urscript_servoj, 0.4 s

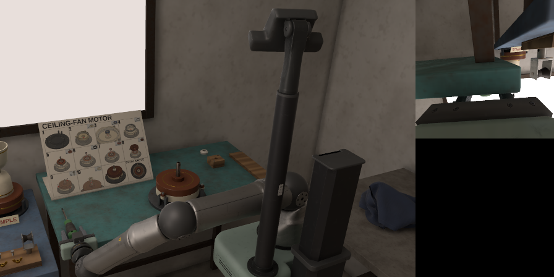R joints -97 85 -39 71 -64 52 -36, 429 579 815, 100 0 -10, 0 100 0, 48. Torso joints 520. Camera -845 798 1748, 79 -45 -41, -47 -88 6
servoj([-1.6847, 1.4781, -0.6877, 1.2398, -1.1192, 0.9056, -0.6227])
rq_move(143)
set_torso([0.520])

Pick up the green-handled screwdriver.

servoj([-1.6822, 1.5135, -0.7036, 1.2103, -1.1249, 0.9353, -0.6040])
rq_move(255)
